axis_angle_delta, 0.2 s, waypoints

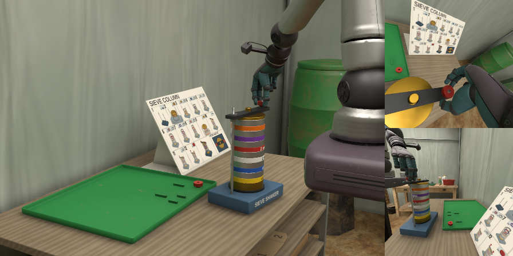R 412 -290 302, -1 1 -100, 68 -73 -1, 37, tips 15 21 125, 24 72 125, 7 72 125, -10 40 66, -21 40 59. Base. Camera -113 1058 551, 48 -84 -23, -87 -50 0

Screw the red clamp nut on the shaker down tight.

position: 0.0 -0.2 0.1; rotation: -0.04 -0.02 1.00 15.0; gripper: 3.7; thumb: 0.0 0.0 0.0; index: 0.0 0.0 0.0; middle: 0.0 0.0 0.0; ring: 0.0 0.0 0.0; little: 0.0 -0.1 0.1
base: 0.0 0.0 0.0
